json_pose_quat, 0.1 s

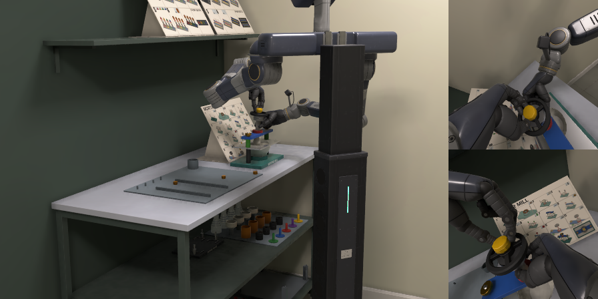R 604 -7 181, -15 87 -47, 99 17 0, 8, tips 14 29 125, 16 59 125, 6 45 62, -10 42 56, -22 42 51. L 604 -1 263, 1 1 -100, -58 82 0, 16, tips 12 -31 123, 22 -66 126, 6 -57 123, -10 -43 56, -22 -42 51. Base. Camera -1967 1197 644, 91 -36 -20, -37 -93 -1
{"right": {"position": [0.604, -0.007, 0.181], "rotation": [0.392, -0.551, -0.657, -0.331], "gripper": 0.008, "thumb": [0.014, 0.029, 0.125], "index": [0.016, 0.059, 0.125], "middle": [0.006, 0.045, 0.062], "ring": [-0.010, 0.042, 0.056], "little": [-0.022, 0.042, 0.051]}, "left": {"position": [0.604, -0.001, 0.263], "rotation": [0.003, -0.303, 0.953, 0.002], "gripper": 0.016, "thumb": [0.012, -0.031, 0.123], "index": [0.022, -0.066, 0.126], "middle": [0.006, -0.057, 0.123], "ring": [-0.010, -0.043, 0.056], "little": [-0.022, -0.042, 0.051]}, "base": [0.000, 0.000, 0.000]}

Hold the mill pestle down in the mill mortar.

{"right": {"rotation": [0.394, -0.550, -0.658, -0.330], "gripper": 0.000, "thumb": [0.019, 0.063, 0.111], "index": [0.021, 0.030, 0.110], "middle": [0.006, 0.044, 0.063]}, "left": {"position": [0.603, -0.001, 0.264], "rotation": [0.002, -0.291, 0.957, 0.002], "gripper": 0.000, "thumb": [0.015, -0.059, 0.112], "index": [0.021, -0.044, 0.117], "middle": [0.005, -0.048, 0.119], "ring": [-0.011, -0.043, 0.055], "little": [-0.021, -0.042, 0.051]}}
